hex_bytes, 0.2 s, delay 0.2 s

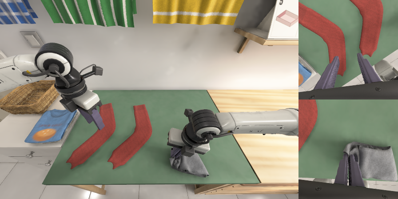R 111 508 170, -15 99 3, 97 15 -20, 4. L -214 371 242, 0 100 0, 87 1 -49, 49. Base. Head 0 45. Camera 1341, 0 71 71, 100 0 0

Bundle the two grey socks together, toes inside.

7FA8BF7838ED7F1804F948008008008008008009D0800800800800800
